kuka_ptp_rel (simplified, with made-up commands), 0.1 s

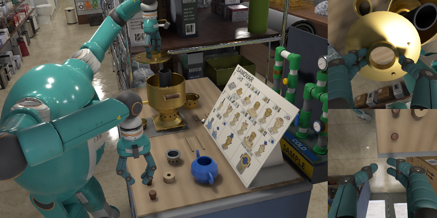R joints 93 93 -70 124 107 -89 32, 360 -304 143, 0 0 -100, 93 36 0, 18, tips 0 -18 146, 12 17 147, -12 17 147. L joints 123 98 -74 114 -55 111 -51, 313 328 314, 0 1 -100, -19 -98 -1, 59, tips 0 40 145, 12 -37 147, -12 -37 147. Torso joints 476. Base. Camera 564 -986 727, -15 87 -46, 99 13 -7

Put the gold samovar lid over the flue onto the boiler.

R: GRIP(17.5)
L: PTP_REL {A1 -0.20, A2 -4.50, A3 0.15, A4 -1.71, A5 -0.43, A6 -0.97, A7 2.59}
L: GRIP(44.5)
